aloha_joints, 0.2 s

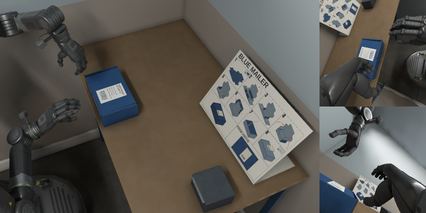R joints 19 21 -81 110 93 81 -89, 382 -4 1004, 95 1 -31, 31 0 95, 72, tips 15 3 124, 22 90 125, 4 90 125, -13 90 121, -27 91 109. L joints 61 40 -49 110 70 -102 17, 414 174 1057, -29 24 -93, -71 59 38, 52, tips 15 -14 124, 21 -80 125, 4 -81 125, -13 -81 122, -28 -83 110. Torso joints 385. Base. Camera 385 -799 1941, 25 57 -78, 92 -40 0
[1.058, 0.697, -0.855, 1.916, 1.216, -1.780, 0.296, 0.54, 0.015, -0.014, 0.124, 0.021, -0.080, 0.125, 0.004, -0.081, 0.125, -0.013, -0.081, 0.122, -0.028, -0.083, 0.110, 0.328, 0.365, -1.412, 1.928, 1.621, 1.409, -1.562, 0.75, 0.015, 0.003, 0.124, 0.022, 0.090, 0.125, 0.004, 0.090, 0.125, -0.013, 0.090, 0.121, -0.027, 0.091, 0.109, 0.385, 0.000, 0.000, 0.000]

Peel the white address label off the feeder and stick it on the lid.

done
